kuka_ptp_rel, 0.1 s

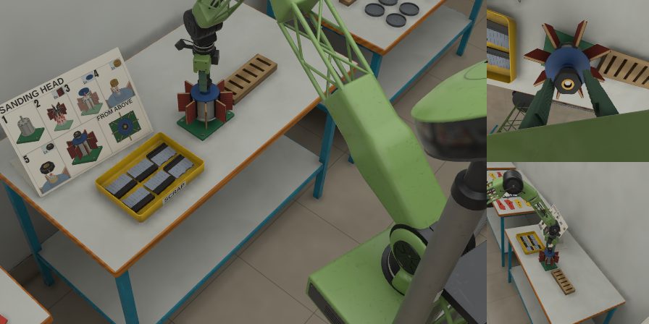R joints -1 55 88 0 37 133, 966 17 166, 0 0 -100, 75 -66 0, 52. Torso joints 816. Base. Camera -320 775 1506, 53 -38 -76, -56 -83 3

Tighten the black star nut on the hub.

PTP_REL {A1 0.00, A2 0.06, A3 -0.07, A4 0.01, A5 0.01, A6 -8.51}
